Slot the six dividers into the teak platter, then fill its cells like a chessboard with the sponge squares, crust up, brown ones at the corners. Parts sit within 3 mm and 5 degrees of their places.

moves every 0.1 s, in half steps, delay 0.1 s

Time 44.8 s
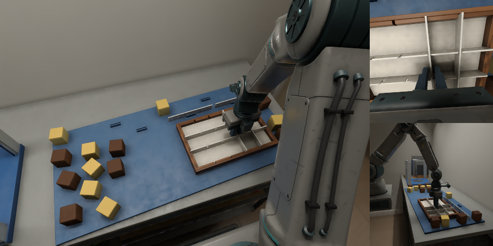C555 R550664352500600499594500534015e545530307

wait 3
R500476500
R500454500
R501434504500506500500
R502432512500516500506
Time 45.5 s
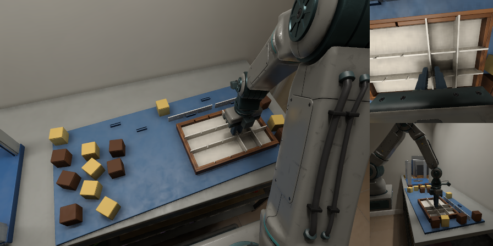C555 R550659352500600499594500534015e545528304

R502446524500526500500
R504468533500534500500
R506486539500540500500
R504494540500540500500
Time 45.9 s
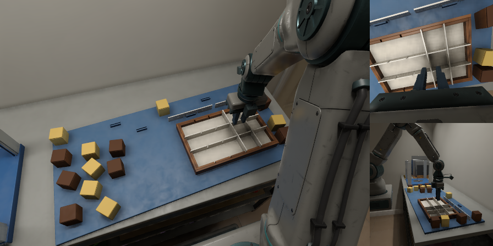C555 R550648356500600499599500517021e543524299

R504498540500540500500
R506500542500538500500
R507500543500538500500
R506500542500540500500
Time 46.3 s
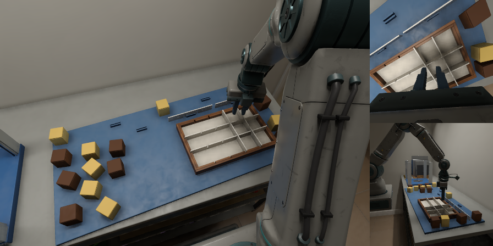C555 R552648365500600499599500488021e541527303

R504500543501540502500
R504500543501540502500
R506500542500538500500
R504502540500538500500
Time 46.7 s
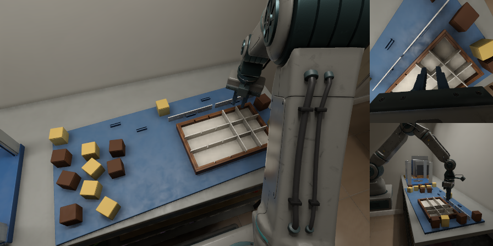C555 R553648374499600499592500460021e539532309

R506502542500540500500
R506502542500540500500
R506506542500538500500
R504510540500538500500
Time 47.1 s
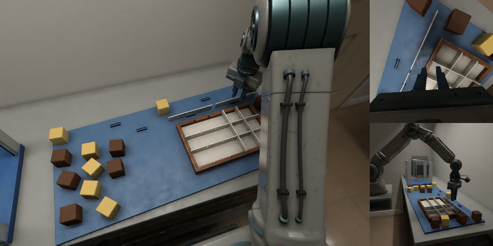C555 R554648383499600499577500436021e537537314

R504514540502540499500
R503518539502540499500
R503524532500538500500
R503530523501536502500
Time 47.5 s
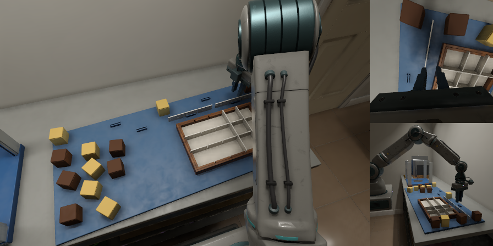C555 R555651391500600499555499416021e535545320

R504528515500530500500
R501522507500522500500
R500512503500512500500
hold
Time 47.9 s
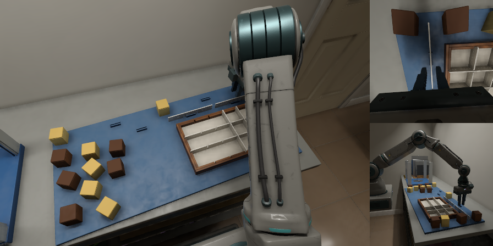C555 R555656394499600498535499406021e534551324

hold
hold
R499514498
R499530498
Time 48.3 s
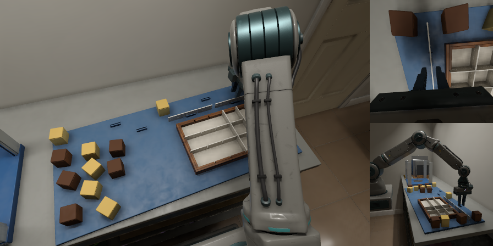C555 R555657395499600499534499406021e534551324

R500542500
R502542499
R502536499
R500528500
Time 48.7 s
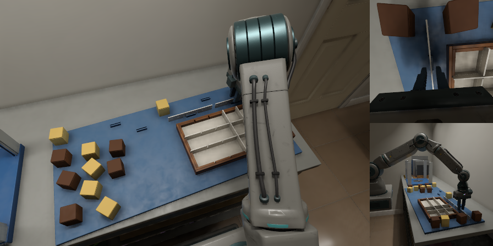C555 R555665394499600498534499406021e534555327

R498514501
R500504500
hold
R500500500500500500480
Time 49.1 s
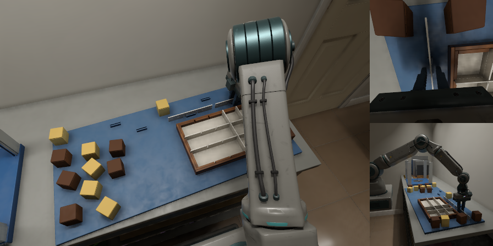C555 R555668394499600499534499406021e534557328

hold
hold
hold
hold
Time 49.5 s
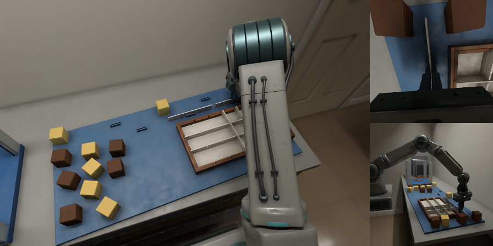C555 R555668395499600499534499406003e534557328

hold
R500480500
R500460500500498500500
R498444494500490500500
R496440488500480500500
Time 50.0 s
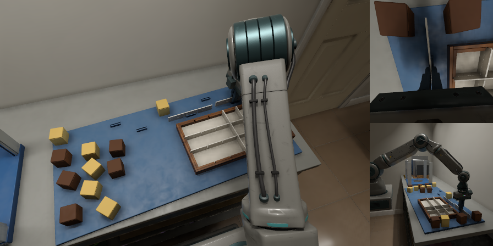C555 R555664395499600499534499406003e534554327

R492448481500470500500
R488462473500464500500
R487476465500462500500
R484484459500462500500
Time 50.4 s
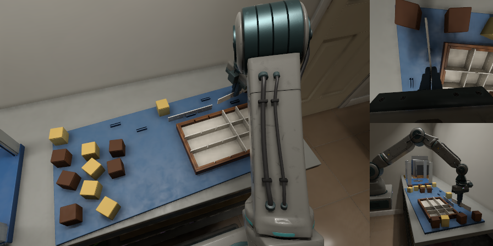C555 R554654391499600499552500415003e534546321

R485492456499462498500
R483498457499462498500
R481500458498462501500
R483498454498460501500
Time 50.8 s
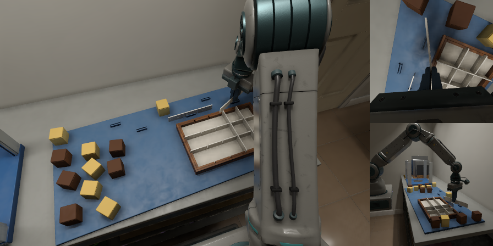C555 R550652382500600499574499432003e534538315

R483498454500460500500
R482500456500462500500
R480500457500462500500
R483500457500462500500
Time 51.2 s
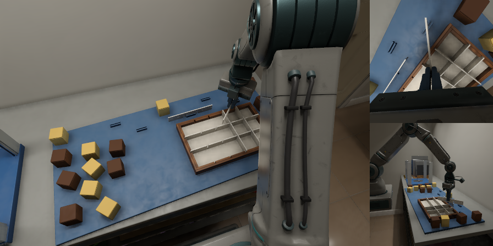C555 R546651373500600499590500456003e535533310

R483498457500462500500
R482500456499462498500
R483500457499462498500
R482500456500462500500
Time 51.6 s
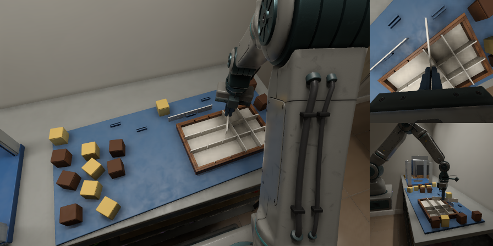C555 R543651365500600499598500479003e536528305

R485502456498462501500
R483504457498462501500
R483508457500462500500
R483510460500464500500
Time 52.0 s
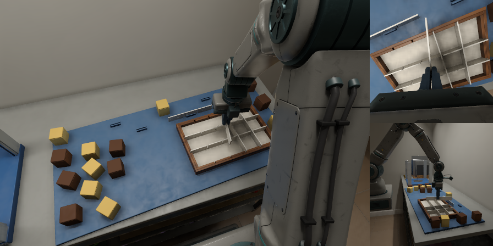C555 R539652354500600499599500510003e537525300

R489512470500470500500
R493514482500478500500
R496510493500488500500
hold
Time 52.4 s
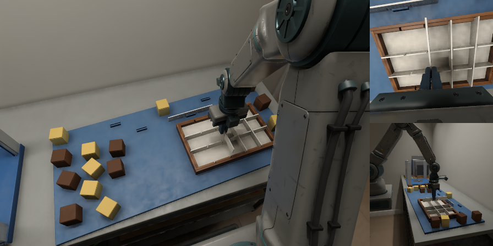C555 R537654348500600499595500532003e538523298

hold
hold
R502506499
R502514499
R503522500
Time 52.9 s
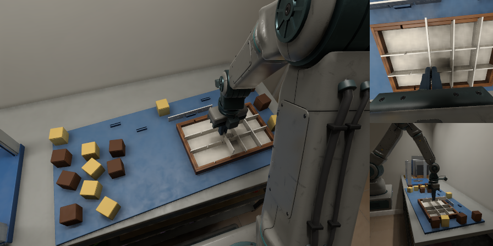C555 R537655348500600499594500534003e538524299

R501522502
R500518500
R500514500
R499508498
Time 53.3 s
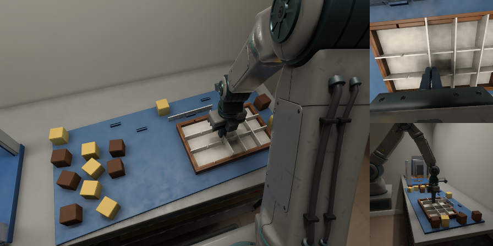C555 R537659348500600499594500534003e538526302

R497504500
R496504498
R493504498
R493504498
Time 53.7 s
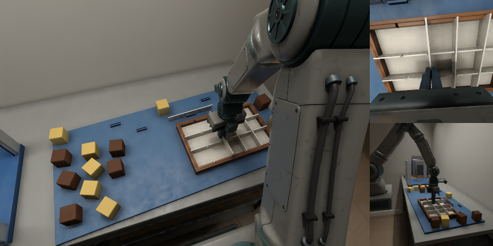C555 R537660348501600499594500534003e538526302

hold
R500504500
R503504500
R503508500
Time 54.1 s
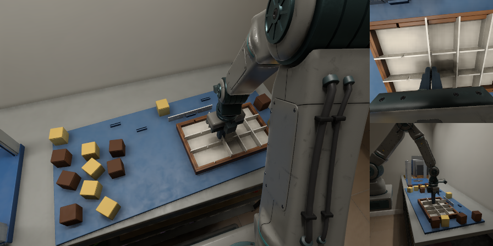C555 R536661348500600499594500534003e537527303

R503512500
R500514500
R500512500
R500506500
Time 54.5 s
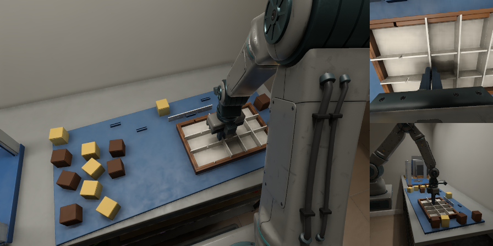C555 R536663348500600499594500534003e538528304

R500502500
hold
hold
R500500500500500500512
R500498500
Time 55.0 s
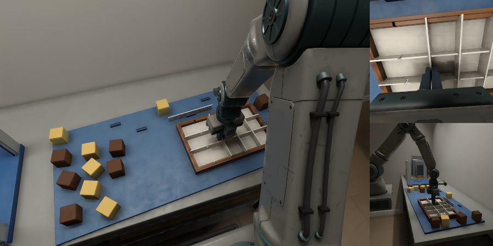C555 R536664348500600499594500534003e538529305

hold
hold
hold
hold
R500478500
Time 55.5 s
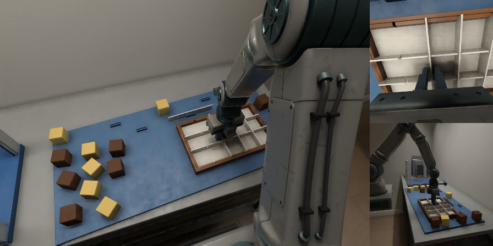C555 R536664348500600499594500534015e538528305

R498458501500502500500
R495450504500512500500
R490456510500526500506
R485466517500534500500
